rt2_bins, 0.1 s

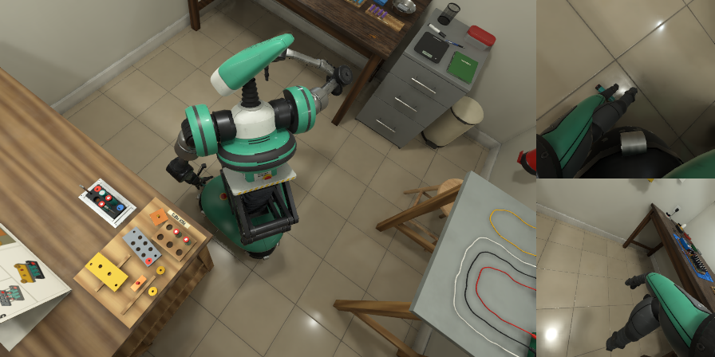R 471 -169 792, -3 0 -100, 100 6 -3, 96, tips 15 -12 123, 23 106 124, 6 106 125, -10 40 66, -21 39 60. L 212 177 101, -53 -59 -61, -68 -13 72, 46, tips 68 -87 87, 34 -144 96, 6 -154 102, -23 -148 93, -49 -124 82. Base. Camera -439 280 1798, 33 -26 -91, -34 -93 14

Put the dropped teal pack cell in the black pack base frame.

0 130 130 127 131 129 128 0 128 132 128 128 126 128 128 126 128 128 128 128 128 128 128 128 128 128 128 128 128 131 128 128 128 128 128 128 128 128 128 128 128 128 128 128 128 128 128 128
